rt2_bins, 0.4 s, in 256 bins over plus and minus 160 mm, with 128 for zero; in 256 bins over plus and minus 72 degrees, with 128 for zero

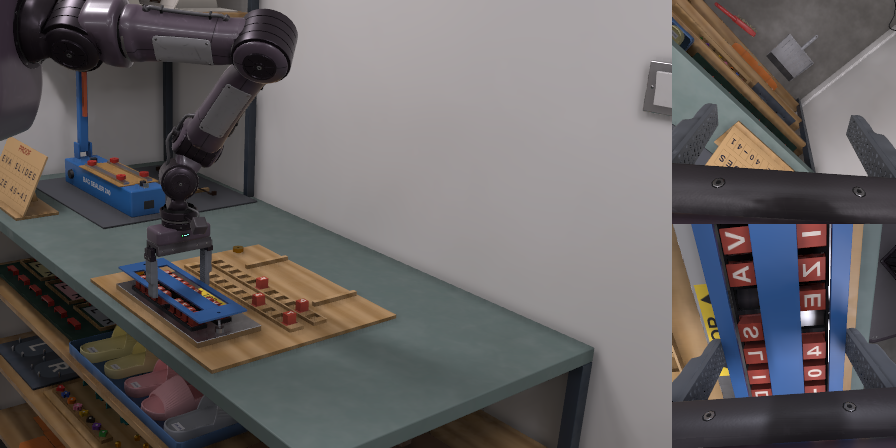R 205 -348 61, 0 -1 -100, -73 69 0, 99. L 442 320 364, 0 0 -100, 0 100 0, 110. Base. Camera -1255 -801 683, 95 10 -31, 13 -99 5

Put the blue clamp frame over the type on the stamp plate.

0 128 128 126 128 128 128 48 128 128 128 128 128 128 0 128 128 128
